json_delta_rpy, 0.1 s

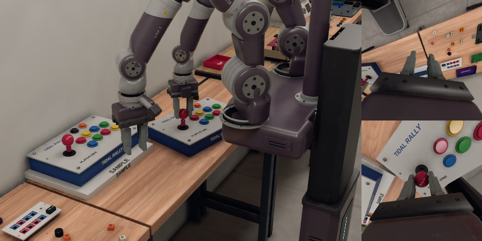R 401 -81 113, 0 1 -100, -70 -71 -1, 35. L 269 393 249, 0 0 -100, 50 86 0, 32. Base. Camera -410 1328 893, 45 -77 -44, -87 -50 -1

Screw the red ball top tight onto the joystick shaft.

{"right": {"position": {"x": -0.3, "y": -0.7, "z": -0.8}, "rotation": {"roll": 0.0, "pitch": 0.0, "yaw": -9.5}, "grip": 0.00}}
